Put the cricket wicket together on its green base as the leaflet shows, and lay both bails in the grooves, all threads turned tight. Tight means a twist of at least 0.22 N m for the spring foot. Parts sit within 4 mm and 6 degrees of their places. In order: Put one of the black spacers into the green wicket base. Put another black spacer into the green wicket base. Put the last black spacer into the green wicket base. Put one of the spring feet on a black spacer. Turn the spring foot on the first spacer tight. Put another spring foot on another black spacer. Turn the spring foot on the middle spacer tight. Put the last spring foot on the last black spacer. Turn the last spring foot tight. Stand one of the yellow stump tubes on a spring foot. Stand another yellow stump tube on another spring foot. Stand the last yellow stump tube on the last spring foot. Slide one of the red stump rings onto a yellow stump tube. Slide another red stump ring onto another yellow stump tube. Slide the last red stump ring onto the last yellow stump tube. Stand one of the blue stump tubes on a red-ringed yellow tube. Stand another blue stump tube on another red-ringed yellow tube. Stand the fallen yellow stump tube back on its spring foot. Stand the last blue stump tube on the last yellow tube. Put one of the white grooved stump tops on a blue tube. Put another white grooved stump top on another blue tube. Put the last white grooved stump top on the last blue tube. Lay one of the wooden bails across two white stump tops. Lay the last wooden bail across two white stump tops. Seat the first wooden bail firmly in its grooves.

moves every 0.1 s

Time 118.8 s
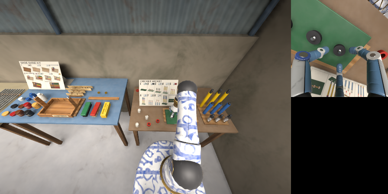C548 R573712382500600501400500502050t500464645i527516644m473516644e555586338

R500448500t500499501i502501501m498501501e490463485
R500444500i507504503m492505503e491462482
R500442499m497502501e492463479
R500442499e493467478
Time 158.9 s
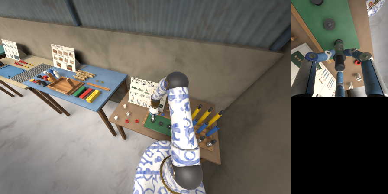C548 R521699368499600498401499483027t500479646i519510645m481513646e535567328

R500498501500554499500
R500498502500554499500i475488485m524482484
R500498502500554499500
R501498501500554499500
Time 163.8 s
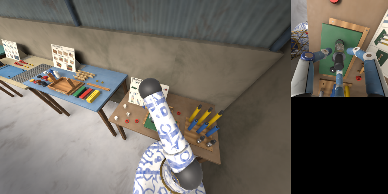C548 R521699368500600499553501585044t500470647i526515647m474515646e508571323

R500499500500444501500
R501499500500444501500
R500500499500444501500
R500500500501444501500
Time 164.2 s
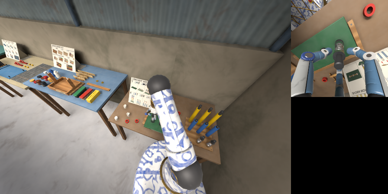C548 R521699368499600498473501596044t500470647i526515647m474515646e516568325

R500500500501444501500
R500499500500444500500
R500499500500445500500
R500500500500445501500e516499503
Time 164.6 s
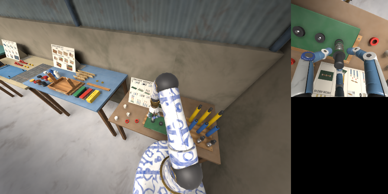C548 R521699368500600498411500546044t500470647i526515647m474515646e524567327

R501500499500444501500
R500500500500444501500
R500500500501444501500
R501500500501444501500
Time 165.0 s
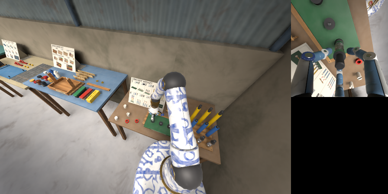C549 R521699368499600499406499465044t500470647i526515647m474515646e532567328

R500499500500445501500
R500500500500444500500
R500500500500444500500
R500500499500444501500e517503502
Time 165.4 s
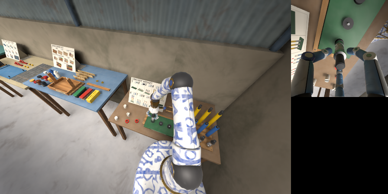C548 R520699368500600498462498408044t500470647i526515647m474515646e540568329

R500500500500444501500
R501500499500444501500
R500500500500448501500
R500500500500467501500
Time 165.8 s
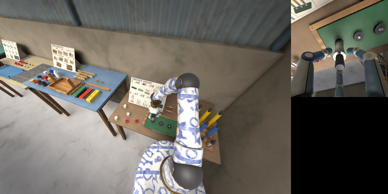C548 R520699368500600498537499407044t500470647i526515647m474515646e548570330

hold
hold
hold
Rt500507500i495497500m505497500e505501500
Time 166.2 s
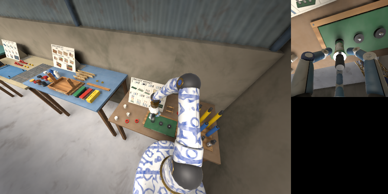C548 R520699368499600498541499409044t500470647i526515647m474515646e549570330

R501500500500501500500t500512500i490494500m509495500
R501500500500502500500t500503499i497498499m503499499e506502501
Rt500510496i488493495m512493495e506502501
R500500500500501500500t500516492i481489489m520488489
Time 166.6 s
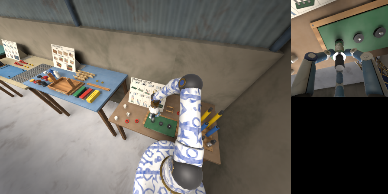C548 R521700368499600498539499408030t500478646i519511646m480512646e552571331

R500499500500505500500t500520491i477487487m524486487
R500499500500523500500
R500499500500542499500m523485486
R500499500500552499500t500520490i476487486m524484485
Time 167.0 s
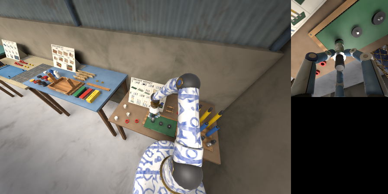C548 R521700368499600498499498400028t500479646i519511645m481512646e549570330

R500499500500554499500i475486484m525483484
R500499500500554499500i475486485
R500499500500554499500
R500499500500554499500
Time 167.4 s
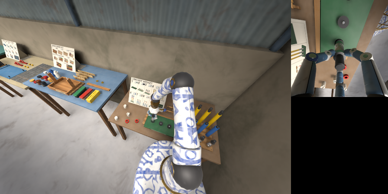C548 R521700368499600499428499431028t500479646i519510645m481512645e541568329

R500499500500554499500
R500498500500554499500
R500498500500553500500m524483485
R500499501500554500500e480499496
